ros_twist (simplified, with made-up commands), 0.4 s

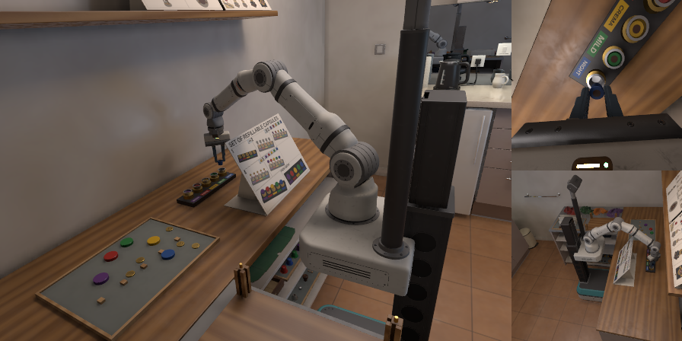R 693 -184 99, -1 0 -100, 78 63 0, 24. Base. Camera -135 900 625, 47 -79 -40, -87 -48 -8

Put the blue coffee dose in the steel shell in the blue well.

twist: {linear: {x: -0.003, y: -0.001, z: -0.027}, angular: {x: 0.00, y: 0.00, z: 0.00}}
gripper: {position: 0.018}
cmd_vel: {linear: {x: 0.000, y: 0.000}, angular: {z: 0.000}}
